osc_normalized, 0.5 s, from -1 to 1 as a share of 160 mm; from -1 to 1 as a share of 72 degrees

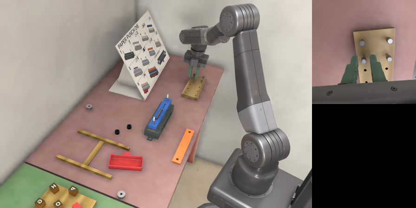R 523 -360 52, 0 0 -100, -97 -23 0, 22. Base. Camera 18 801 908, 40 -65 -65, -82 -57 7

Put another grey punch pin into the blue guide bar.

[0.002, 0.001, -0.040, 0.002, 0.001, 0.000, 1.00, 0.000, 0.000, 0.000]
